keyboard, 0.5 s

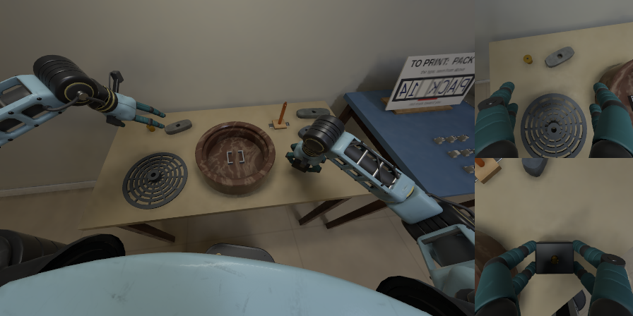R 237 483 311, 18 95 27, 84 0 -55, 49, tips 19 -31 130, 19 33 131, -19 33 131, -19 -32 131. L -316 362 395, 3 87 48, 100 0 -5, 112, tips 19 66 131, 19 -66 131, -19 -66 131, -19 66 131. Base. Head 7 56. Camera 564, 0 83 56, 100 0 0

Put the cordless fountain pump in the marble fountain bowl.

R> a102 r58 s4 q17 x15
